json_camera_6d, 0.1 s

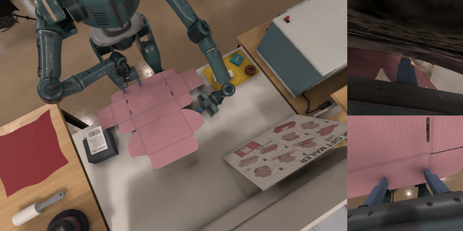R -224 -153 1096, 12 46 88, -90 42 -10, 80. L 85 4 969, -80 59 7, 55 79 -27, 0. Base. Camera 1826, -4 -31 -95
{"right": {"position": [-0.224, -0.153, 1.096], "rotation": [0.410, 0.785, -0.464, -0.904, 0.416, -0.096], "gripper": 0.080}, "left": {"position": [0.085, 0.004, 0.969], "rotation": [0.217, 0.177, 0.960, 0.554, 0.788, -0.271], "gripper": 0.000}, "base": [0.000, 0.000, 0.000]}

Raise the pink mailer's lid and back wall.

{"right": {"position": [-0.226, -0.157, 1.085], "rotation": [0.409, 0.785, -0.465, -0.905, 0.415, -0.097], "gripper": 0.080}, "left": {"position": [0.071, 0.014, 0.969], "rotation": [0.220, 0.177, 0.959, 0.555, 0.786, -0.272], "gripper": 0.000}, "base": [0.000, 0.000, 0.000]}
